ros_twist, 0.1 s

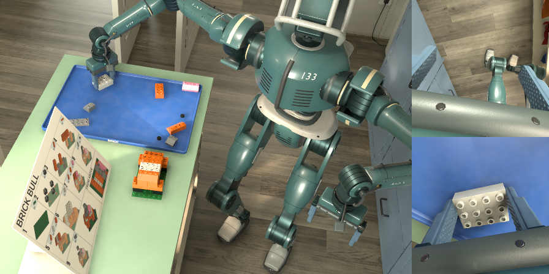R 226 -678 26, -1 -1 -100, 97 -24 -1, 63. L 441 329 220, 0 0 -100, 0 -100 0, 110. Base. Camera 1268 391 1335, -59 -34 -74, -56 82 8

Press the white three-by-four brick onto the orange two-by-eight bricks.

right_twist: {linear: {x: 0.000, y: 0.000, z: 0.000}, angular: {x: 0.00, y: 0.00, z: 0.00}}
right_gripper: {position: 0.053}
left_twist: {linear: {x: 0.000, y: 0.000, z: 0.000}, angular: {x: 0.00, y: 0.00, z: 0.00}}
left_gripper: {position: 0.110}
cmd_vel: {linear: {x: 0.000, y: 0.000}, angular: {z: 0.00}}
